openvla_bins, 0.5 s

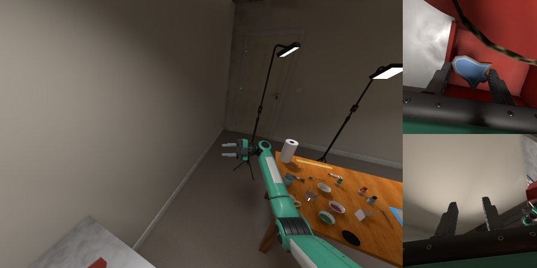R 123 86 719, -100 2 -3, 2 99 11, 40. L -434 684 358, -22 75 62, 42 -50 75, 60. Base. Camera 1752, 0 -85 -52

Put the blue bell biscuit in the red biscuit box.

128 128 128 128 128 128 93 161 102 204 123 134 137 129 128 128 128
